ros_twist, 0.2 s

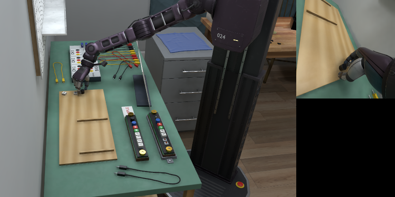R 339 -594 25, 0 1 -100, 100 1 0, 17, tips 13 19 104, 13 60 105, 5 37 63, -8 34 56, -18 33 50. Base. Camera 1373 371 896, -73 -42 -54, -54 84 7

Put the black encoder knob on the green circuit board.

twist: {linear: {x: 0.000, y: 0.000, z: 0.000}, angular: {x: 0.00, y: 0.00, z: 0.00}}
gripper: {position: 0.011}
thumb: {thumb_x: -0.002, thumb_y: 0.019, thumb_z: -0.003}
index: {index_x: 0.000, index_y: -0.018, index_z: 0.000}
middle: {middle_x: 0.000, middle_y: 0.000, middle_z: 0.000}
ring: {ring_x: 0.000, ring_y: 0.000, ring_z: 0.000}
little: {little_x: 0.000, little_y: 0.000, little_z: 0.000}
cmd_vel: {linear: {x: 0.000, y: 0.000}, angular: {z: 0.00}}
